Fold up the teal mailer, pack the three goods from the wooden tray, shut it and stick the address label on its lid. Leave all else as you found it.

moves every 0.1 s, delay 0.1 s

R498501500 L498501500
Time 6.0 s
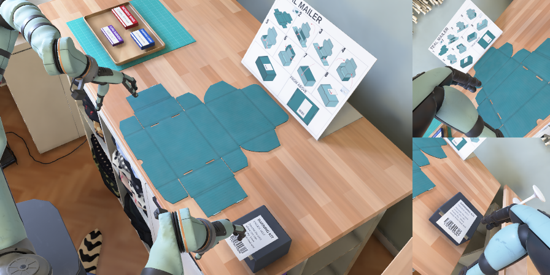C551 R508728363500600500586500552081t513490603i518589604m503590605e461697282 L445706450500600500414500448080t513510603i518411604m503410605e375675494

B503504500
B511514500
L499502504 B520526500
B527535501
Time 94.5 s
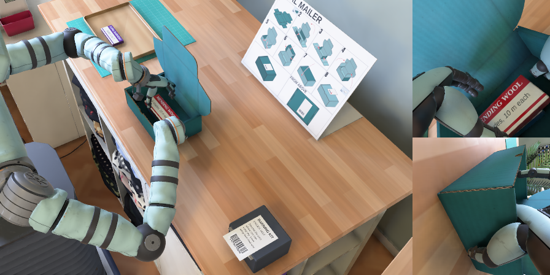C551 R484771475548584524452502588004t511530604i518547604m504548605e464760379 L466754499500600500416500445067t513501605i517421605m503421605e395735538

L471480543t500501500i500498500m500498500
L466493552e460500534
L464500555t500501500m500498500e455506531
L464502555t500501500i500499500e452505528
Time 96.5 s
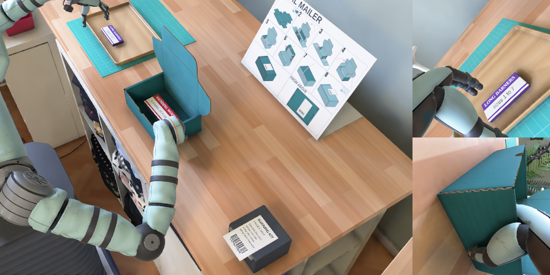C551 R484771476548584524452502588004t511530604i518547604m504548605e464760379 L402753593500600500415500448073t513504605i517418605m503418605e317740560

L500501499
L505503501t500495500i500505500m500505500
L517509504
L524516506t500496500i500504500
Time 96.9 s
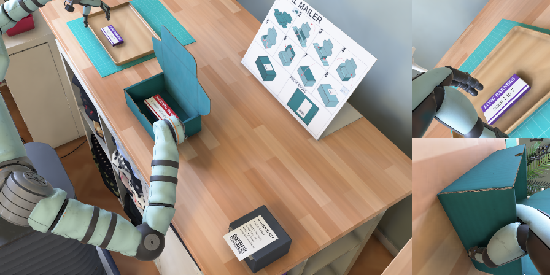C551 R483771476548584524452502588004t511530604i518547604m504548605e464760379 L405754594500600499414500449066t513500605i517422605m503422605e321741560

L523521506
L517526504t500492501i500506501m500503500
L508530501t500499500i500502500m500501500
L502528500501499500500t500494500i500504500m500502500
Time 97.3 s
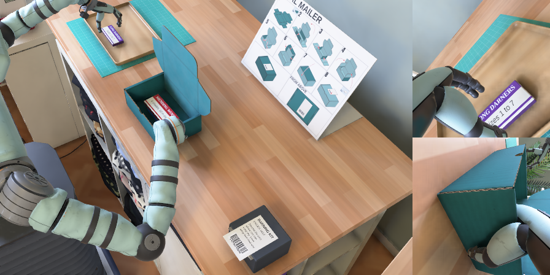C551 R484771476548584524452502588004t511530604i518547604m504548605e464760379 L413765597500600499414499449057t513495605i517426606m503424605e328748560

L500519499t500500499m500504500
L500510498t500498500i500504500m500505500e503505498
L500505499t500497500i501504500m500505500
Lt500496500i501504500m500505500
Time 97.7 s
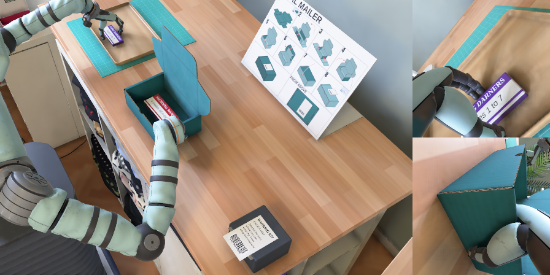C551 R484771476548584524452502588004t511530604i518547604m504548605e464760379 L413771597500600500415500448052t513494605i517429606m503428605e328751558

L499501499i500504500m500505500
Lt500497500i500505500m500505500
Lt500496500i500505500m500505500
Li500505500m500505500
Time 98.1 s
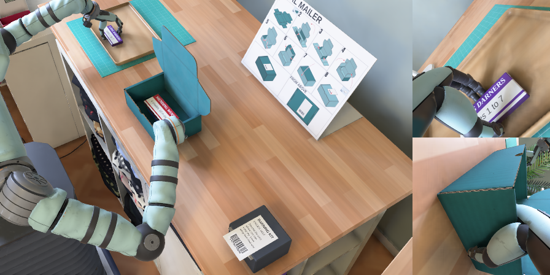C551 R484771476548584524452502588004t511530604i518547604m504548605e464760379 L413771597500600500415500448043t513490605i518434606m503434605e328751558

Lt500497500i500502500m500501500
Lt500489499i500506499m500502499
Lt501482497i499511498m500505498
Lt501480496i499512497
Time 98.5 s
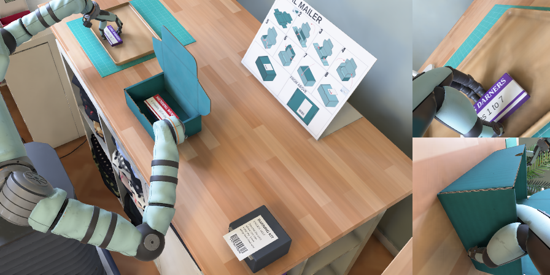C551 R484771476548584524452502588004t511530604i518547604m504548605e464760379 L413771597500600500415500448041t513489605i518436606m503435605e328751558

Lt501479496i499514497m501508498
L500500498i500514497
L500500497
hold
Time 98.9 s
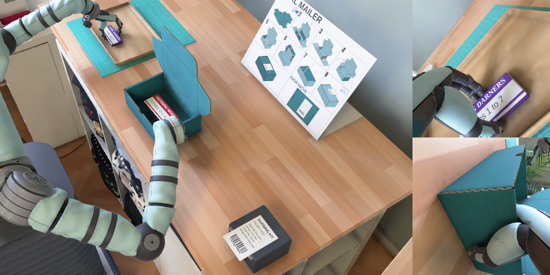C551 R484771476548584524452502588004t511530604i518547604m504548605e464760379 L413771596500600500415500448039t513488605i518436605m504436605e328751558

hold
L500478498
L501458495
L506457483
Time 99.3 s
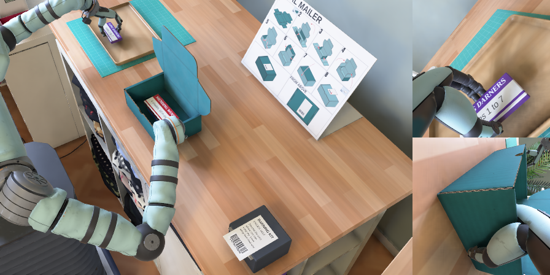C551 R484771476548584524452502588004t511530604i518547604m504548605e464760379 L413764596500600500415500448039t513488605i518436605m504436605e328749559

L511465471
L515477461500499500500
L518487454e516490504
L518492452499499499500e520492503
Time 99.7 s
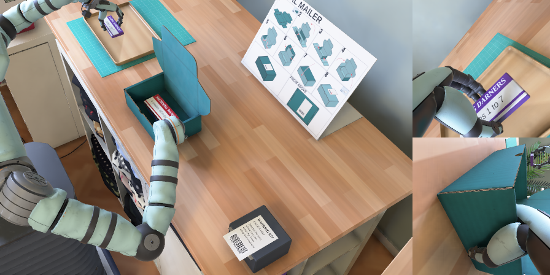C551 R484771476548584524452502588004t511530604i518547604m504548605e464760379 L419751583499600501415500447039t513488605i518436605m504436605e331740562

L519493452e522490503
L519492452500499500500t503480496e527488502
L519493452e531488501
L520494452e534488499
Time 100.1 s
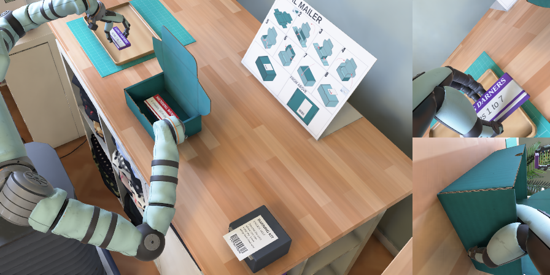C551 R484771476548584524452502588004t511530604i518547604m504548605e464760379 L427747562500600501416500446039t513488605i518436605m504436605e340737563

L522496453499500500500e538488497
L524497455e542489494
L525499455
L527500455
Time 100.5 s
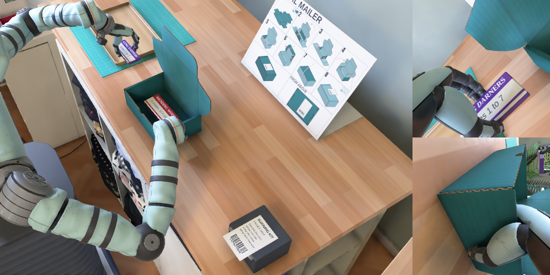C551 R484771476548584524452502588004t511530604i518547604m504548605e464760379 L438746542499600500416500445039t514488604i518436605m504436605e355734562

L527500456
L527500457e543491481
L527500456e543492478
L527500456t500480496e541491475
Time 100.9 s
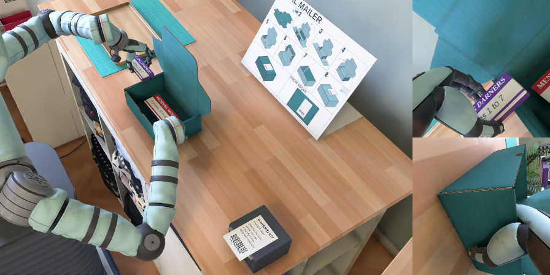C551 R484771476548584524452502588004t511530604i518547604m504548605e464760379 L452745520499600500416499445039t514488604i518436605m504436605e379730553

L526501457e539491472
L526504457
L524511460
L516526473
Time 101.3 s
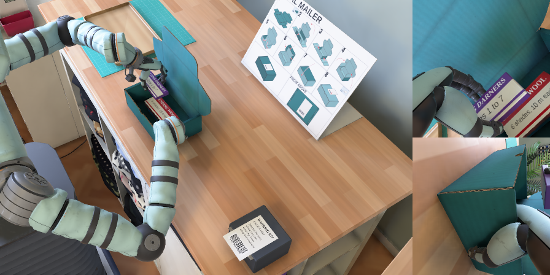C551 R484771475548584524452502588004t511530604i518547604m504548605e464760379 L464748502499600500416499445039t513488604i518436605m504436605e395728540

L508540486
L502535495
L499522500
L498512501
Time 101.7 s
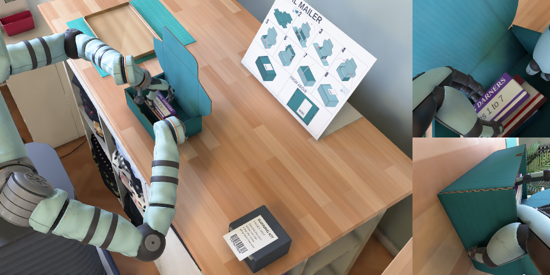C551 R484771475548584524452502588004t511530604i518547604m504548605e464760379 L466760498499600500416499445039t513488604i518436605m504436605e396735537

L498507500500500499500
L499504500e501502499
Le501501498
hold
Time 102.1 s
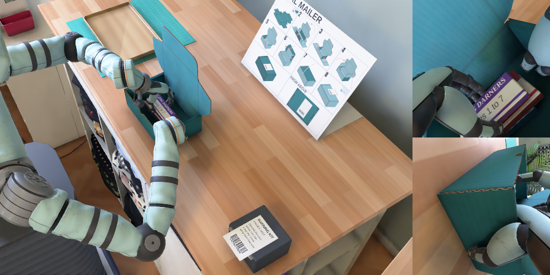C551 R484771475548584524452502588004t511530604i518547604m504548605e464760379 L466763498500600500416500445039t513488604i518436605m504436605e395738537

hold
hold
hold
L498501501
L498501502
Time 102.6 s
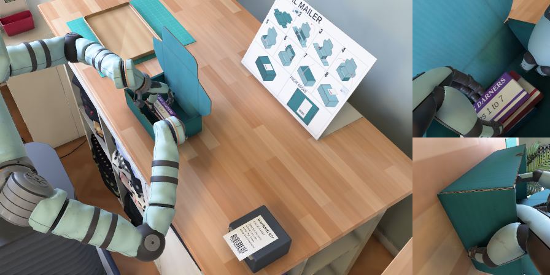C551 R484771475548584524452502588004t511530604i518547604m504548605e464760379 L466763498500600500416500445039t513488604i518436605m504436605e395739536

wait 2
Rt502516494i499491496m500496498
hold
Rt501508497i500496498m500498499 Lt500490499i500507499m500504499
Rt500501500i501500500m500499500 Lt499500500i500501500m500501500
Rt500499500i501501500m500501500 Lt500501500i500499500m500499500
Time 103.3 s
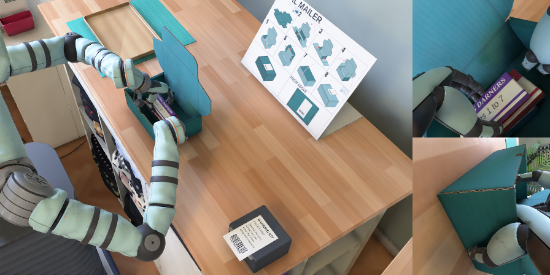C551 R484771475548584524452502588005t511530604i517547604m504548605e464760379 L466763498500600500416500445040t513489604i518436605m504436605e394739537

Rt500499500i500502500m500502500 Lt500501500i500498500m500498500
Rt500499500i500502500m500503500 Lt500501500i500497500m500497500
Rt500498499i500503500m500503500 Lt500502500i500497500m500497500
Rt501491500i500509501m500508500 Lt500505500i500493500m500494500
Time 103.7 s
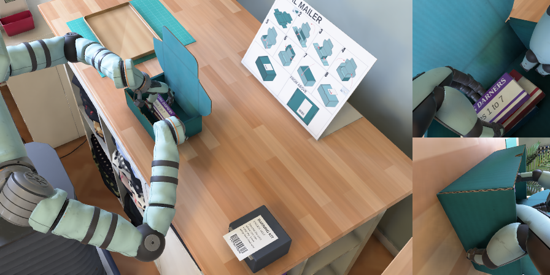C551 R484771475548584524452502588009t511528604i518549604m504550605e464760379 L466763498500600500416500445045t513491605i518434605m504434605e394739537

Rt501491500i500509501m500509500 Lt500503500
Ri500507501 Lm500496500
Ri500504500
Ri500502500
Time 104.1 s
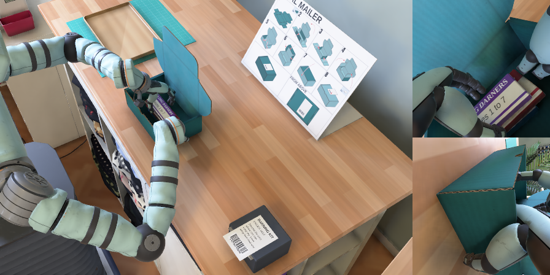C551 R484771475548584525452502588028t512519604i518559605m503560605e464760378 L466763498500600500416500445054t513495605i518427605m504428605e394739537

Rt501499500
R499495500 L499495500
R499483500 L499486500
R498475499500499500500e510483506 L498471501500502500500
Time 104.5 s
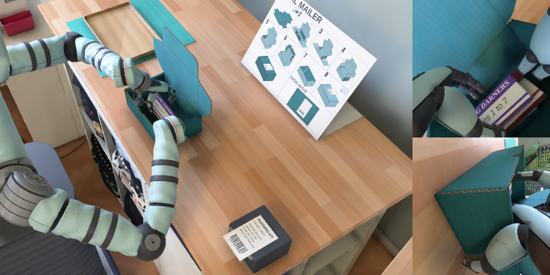C551 R484767476548584525452502588029t513518604i518560605m503560605e465758379 L466760498500600500416500445055t513495605i518427605m504427605e395737537

R495473499499498502500 L496454504501505500500
R493473499499496503500 L493451509502513500500
R494473498499496504500 L488461514504523500500
R495474499498496504500t500498500i500502500m500502500 L485472518505528500500e485501515
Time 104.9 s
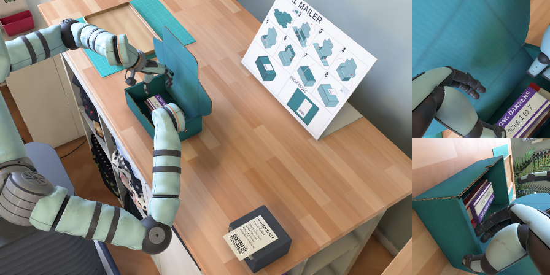C551 R482757475544586526448501586029t513518604i518560605m503560605e468752380 L464742501500600503409501459055t513495605i518427605m504427605e395728540

R497474499498495503500 L485479520506530500500
R500473498498494503500t500497500i500504500m500503500 L486482520506530500500
R501473498498494503500 L486484519506530500500
R502474497498493503500t500496500i500504500m500504500 L486484518505531500500t500499500e490503508
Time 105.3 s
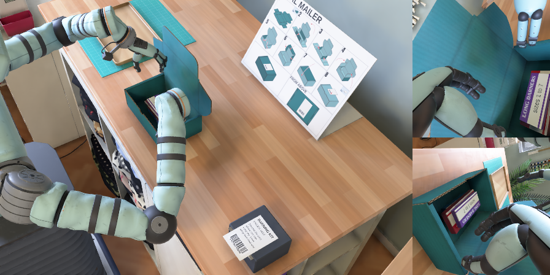C551 R481745474538589526442501581035t513516604i518563605m503563605e472742382 L458732510504599510400504503055t513495605i518427605m504427605e387731546

R504474496498493503500i500503500 L487485518505530500500e493502505
R505474497498492503500t500495500i500505500m500505500 L490487518506530499500i499501500m500501500e496499503
R506475498498492502500 L493488517505530498500e499497501
R507476499498491502500t500496500i500504500m500504500 L495490517504530498500t500498500e503496499
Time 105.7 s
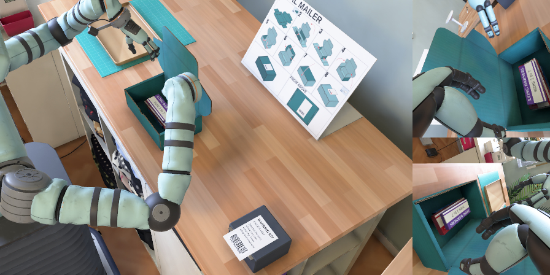C551 R483733473531591527432500574044t513511604i518568605m503568605e474732385 L454725518511598515413503549053t513494605i518428605m504428605e382734549

R509477500498489502500 L498492516504531498500t500491500i500505500m500503500e507493497
R510480503498487502500i500501500 L502494514504531497500t500499500i500501500m500501500e510490495
R511485505498487501500 L505495514504530496500t500493500i500505500m500503500e512487493
R511489506499487501500t500501500i500498500m500498500 L506497514503530496500t500501500i500501500e514484492
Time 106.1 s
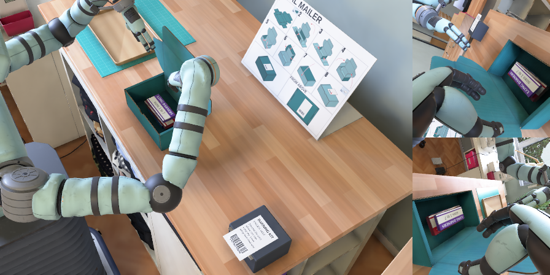C551 R489722474521593530419500558049t513509604i518571605m503571605e475721394 L455721526524597511450502586046t513489605i517431605m504430605e385733548

R511494508499487501500 L507497513503530496500e515480491
R512496509498487500500t500502500i500499500m500500501 L508498513503530496500t500501500i500501500m500502500e516475490
R512496509499487500500t500507500i500496500m500499500 L509498513503530495500
R509498506499490500500t500502500i500498500m500498500 L506498509502523496500
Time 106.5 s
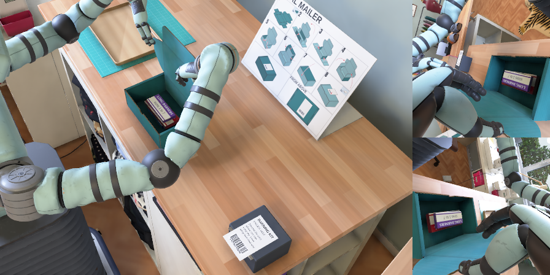C551 R493720478514594531409500542047t513510604i518569605m503570605e474716403 L459720531532595502489502599044t513489605i517432605m504432605e389727545

R503500502499495499500t500506500i500496500m500497500 L501499503501510498500
Rt500498500i500501500m500499500
Rt500498500i500501500
hold
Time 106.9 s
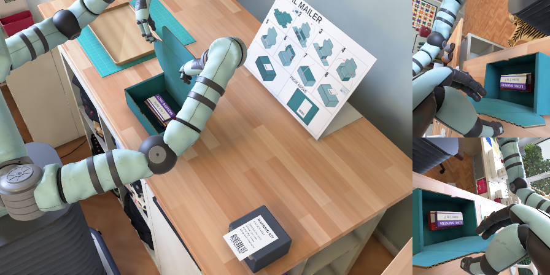C551 R495719479512594532407500536041t513513604i518566605m503567605e472711409 L460719533535594498504501600043t513489605i517433606m504433605e392722543

hold
hold
R498502499 L499502499
hold
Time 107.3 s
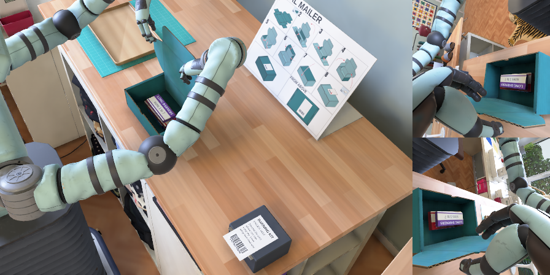C551 R495719479512594531407500536043t513512604i518567605m503567605e472711409 L460719533534594498504500600043t513489605i517433606m504433605e392722543

hold
hold
R501513501 L505513496
R503524504t500503500i500497500m500497500 L512525494t500498500i500503500m500503500
R504526505t500504500m500499500 L512526496t500496500m500501500
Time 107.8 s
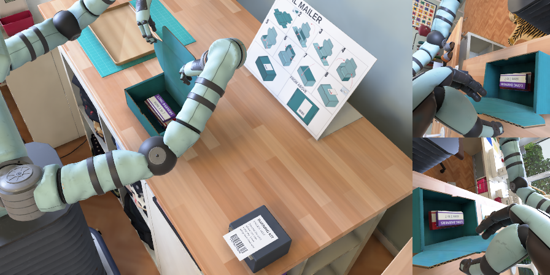C551 R496721480512594531407500536043t513512604i518567605m503567605e472713409 L461722532534594498503500600043t513489605i517433606m504433605e393724542

R502522505500502500500t501514498i500492499m500496499 L507522498500499500500t500487498i500509499m500504499
R498513502500509500500t500504500i500496500m500496500 L501512497501492500500t500496500i500504500m500504500
R494504498501516499500t500505500i500496500m500497500 L495504496501484500500t500497500i500503500m500502500
R492501495501522499500t501513497i500491498m500494499 L492500495500478500500t501488497i500509498m500506499
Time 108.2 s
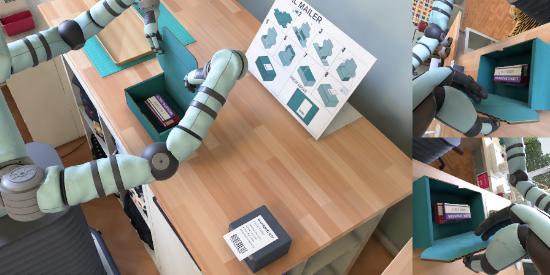C551 R497730482514594530409500542029t513521603i518561605m503564605e473719409 L465731531534594500498500600030t513481604i517440605m504437605e394730540

R492501495500527500500t503526491i499483495m500490497 L493500494500473500500t502476492i500516495m500509497
R491501498500532501500t504528488i499482494m500488496 L495501493499468499500t502479493i500513496m500509498
R490501500502535501500t504522491i500489496m500489497 L496501492498465499500t503483494i500507498
R490500502505534502500t502510497i500497500m500493499 L497501491496466497500t504485494i500504499m499506499e493511501
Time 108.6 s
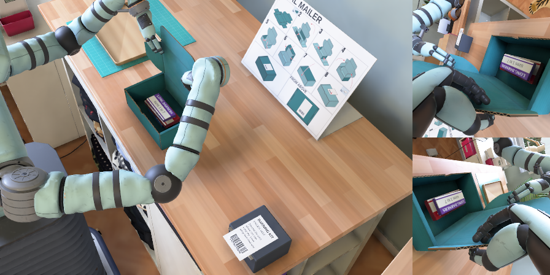C551 R495730480526594522433501574005t512534600i517546601m504557603e475724397 L463731529531594514459500591010t512470601i517453601m504442604e388739544

R491500503508533504500t502510497i500497500 L499500491494467494500t504485493i500505498m499505498e496513498
R492501503509531503500t502513495i499494499m500494499 L500500491493469493500t504486493e497510498
R493501504509527502500t504516492i500492497m500494499e500502495 L501501492494473493500t504481491i499512495m500510497e500507498
R495501504508522501500t505518490i500490495m500494498 L501501494496478494500t505482492i499513495m500509499
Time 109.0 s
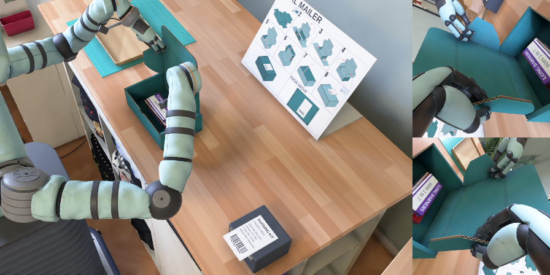C551 R492730481532593517478490597001t511535601i517545602m504553603e475726388 L462731526528593522420510559001t511464599i518455601m504447602e384746544

R495502503506517501500 L500502495498482495500t506482492i500514495
R495501502504514500500t507521490i499487494m499490497 L500501495499486496500t508479490i501514494m500508498
R495500502503511500500 L500501495499489497500t509477489i502515493m500509497
R496500501501505500500t509521489i499486494m499490497 L499500496499495499500t509476488i500515492m499510496
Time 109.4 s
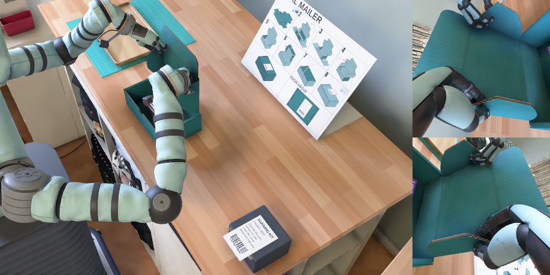C551 R490731483535592516506481598000t509537600i517544602m504552604e475727386 L463731524529592526408519534000t508464601i517457602m504450604e384749543

R497501501499499500500t510523487i502486493 L499501497500501501500
L499501498500502501500
R498500500500499500500t511525487i499486493m501490496 Lt511476486i500515492
hold
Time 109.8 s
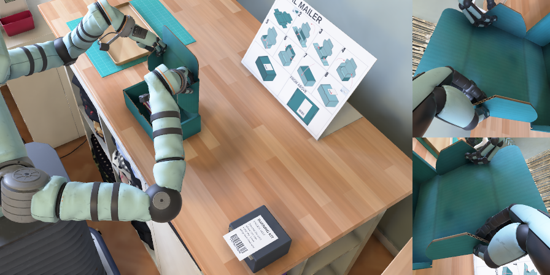C551 R489731483536592515508480598000t508536601i517542602m503550605e475727387 L463731523528592526407520531000t507464601i517458602m503451605e384748543

hold
R498501500t511525485i500485492
R498501500499498500500 L499501499500502500500t512475486
R497501499496488500500 L498501498502511503500
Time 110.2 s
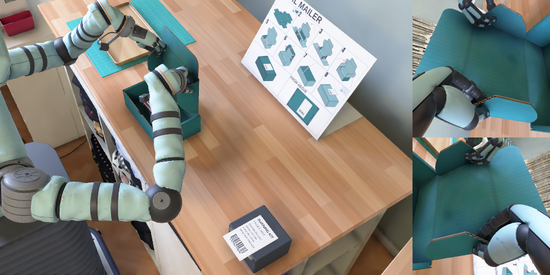C551 R489730483536592516508480598000t509536602i517543603m504549605e475727387 L463731523529592526407520531000t508464601i516458603m503451605e384748543

R496501498493477499500 L497500497504521506500e506488501
R494501497492471496500 L495500495506528506500
R491502496492469493500t511526484i500483490m499493496 L493502492509531505500t511474485i500516491m501507497
R488504495494470490500m499495497 L490503491512530501500e504493499
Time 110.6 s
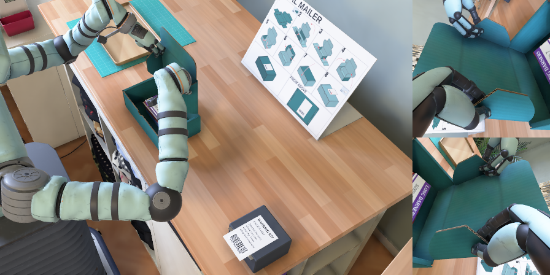C551 R488731482534592518474491596000t511535602i516544604m504546604e475726388 L462731522530593523422510561000t511465602i516456603m503454603e384746544

R486506493498473487500 L488505490513527497500i500519489m501502498e502501497
R484508491502483485500i499481489m500499500 L486508489513517492500
R483511490506494485500 L485511488511506488500t505473484m500499501
R483514490509499486500t504527484i499479488m500501501 L484513488510501486500
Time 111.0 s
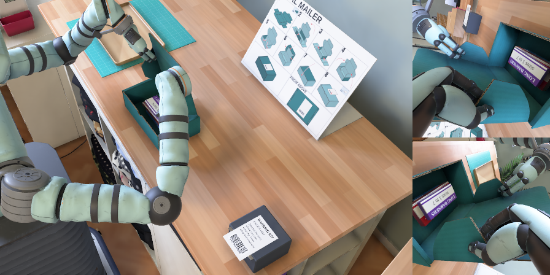C551 R483732480543586528446500584000t516535602i517546604m503543602e475730385 L458732519542586528444501583000t514465603i517455604m504456602e383750543

R483516491510499486500t503525485i498481489m501496497e494525484 L485515488510501486500t504474485i500519490m500504498
R485517492509499485500e492527486 L487517489509501486500
R486518493509499485500 L488518490509501486500
R487519494509499485500m500498499 L489519491510501486500e483533479
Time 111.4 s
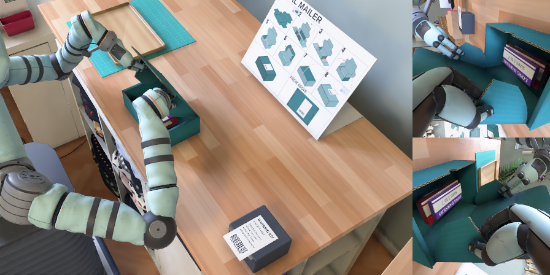C551 R477738475562567541445500583000t516535602i518546604m504542602e470745375 L451738514562567541444501583000t514465602i516455604m504457602e373768537

R488521494509500486500 L490520492510500486500e481534477
R490521495509500486500 L491520493510500486500t504474485i500520489m500502500e478531478
R492520496509499486500 L493520494509501487500e475527480
R493520497508499487500t502526485i498481489m500499500 L494519495508501488500
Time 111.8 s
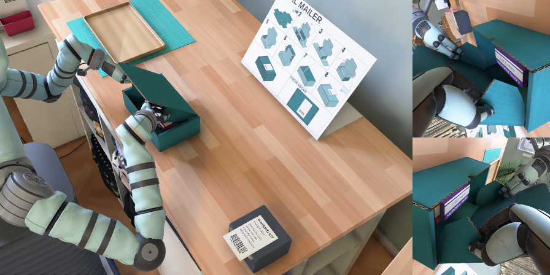C551 R473745472574546549445500583000t516535602i518545604m504542602e462760368 L447745511574546549444501583000t514465602i517455604m503457602e361784526

R494519498507500488500 L495519496508500489500
R495517499506500490500 L496517497508500490500
R496514499505500492500 L497514497506500491500
R497509500503500495500 L499509498t502474485i499520488m501500500
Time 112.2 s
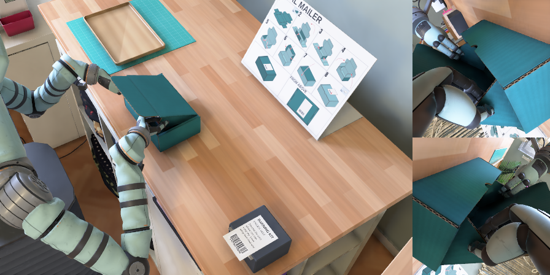C551 R471750471580529553445500583000t516535602i518546604m504543602e454769364 L445750510579530553444500583000t515465602i517455604m503458602e351790521

L500505499501501499500
L500503499501501500500
Rt501526485i499480488m500500501
Rt501520490i499484492 Lt501480490i499516492
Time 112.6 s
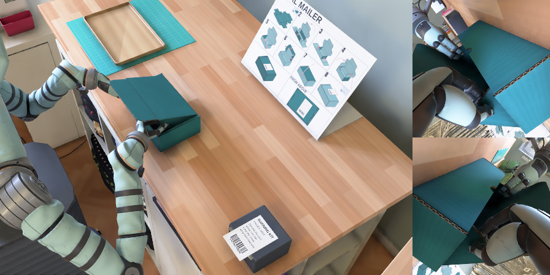C551 R471752471581524554445500583000t516535602i517546604m504543602e451772363 L445752510581524554444500583000t514465602i517455604m504457603e347791520

R498501499499500501500t500507498i500494498m500500499 L498501498499500502500t500493497i500506498
R497498498497500503500t501500500i500501500m500500499 L497498498498500504500t500501500i500499500m500499500
R499493499495499506500t501499500i500501500m500501500 L499493500496500506500i499499500
R502489500494499509500t501500499i500502500m500502500 L500489503494500509500t500500499i499498500m500498500
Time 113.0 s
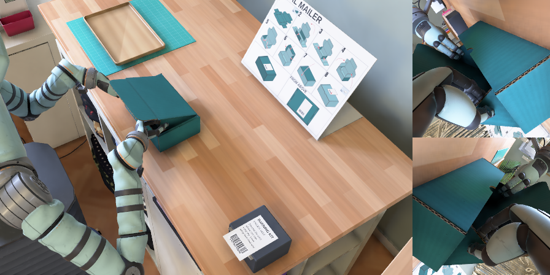C551 R470751471580527553445500583000t515533603i517546604m504543602e452771363 L444751510580527554444500583000t514468603i518455604m504457603e348791520

R505486500493500510500t500499499i500503500m500503500 L501487504493501511500t501500499i500497500m500497500
R504484499493500511500t500495500i500507501m500507501 L500485504493501511500t500505500i500493500m500493501e537476519
R496481495493500510500t499493501m500508502 L494481500494500510500t500507501i500493501m500492502e534473519
R488478490494500509500t498493501i500505501m500507502 L487477494495500509500t499507501m499493502e531469523
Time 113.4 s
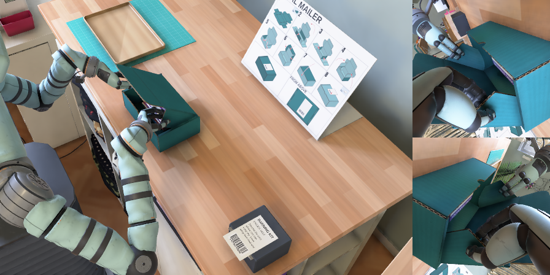C551 R472746471575543550444500583007t515529603i517550604m504547602e462759366 L445746511575544549445500583007t514471603i517451604m504453603e360784526

R485476486496500507500t498495501m500505502 L481476492496500507500t499504501i501497501m499495501
R488478483497500505500t498498500 L479479496496500505500
R500485478497500503500t499500500 L479486510497500504500
R511491475498501503500t500504500i500497500m499498500e497480475 L481493522498499503500t500502500i500496500m500497500e489481525
